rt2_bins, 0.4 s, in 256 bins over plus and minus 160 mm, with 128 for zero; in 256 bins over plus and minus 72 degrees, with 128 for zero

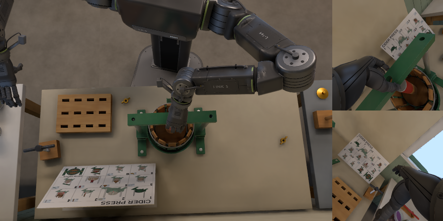R 433 -399 1140, 10 4 -99, 94 34 10, 81, tips 13 -31 89, 18 110 90, 3 111 91, -10 111 88, -26 106 69. L 414 114 1072, -7 -5 -100, -100 -3 8, 33, tips 21 -15 107, 21 -62 106, 2 -58 103, -11 -54 100, -24 -76 91. Base. Camera 591 137 2048, -20 -5 -98, -23 97 0

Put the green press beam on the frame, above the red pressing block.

0 128 128 128 128 128 128 0 128 128 128 128 128 128 128 128 128 128 128 128 128 128 128 127 128 120 128 128 128 197 128 128 128 128 128 128 128 128 128 128 128 128 128 128 128 128 128 128
